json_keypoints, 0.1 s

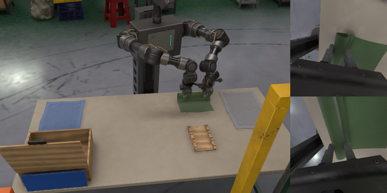R 486 18 55, -33 10 -94, 89 -29 -34, 31. L 531 156 53, -32 11 -94, 90 -29 -34, 31. Base. Camera 1757 -858 1259, -71 32 -63, 40 92 1
{"right": {"points": [525.5, 6.5, 168.2, 463.8, 25.5, 64.0, 509.1, 10.7, 46.7]}, "left": {"points": [569.4, 143.3, 165.5, 553.7, 148.6, 44.0, 508.2, 163.4, 61.2]}, "base": [0.0, 0.0, 0.000]}

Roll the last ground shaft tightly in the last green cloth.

{"right": {"points": [525.2, 6.2, 171.1, 468.1, 24.1, 65.1, 505.0, 12.1, 51.2]}, "left": {"points": [569.0, 142.8, 168.2, 548.8, 149.5, 48.3, 511.8, 161.5, 62.3]}}
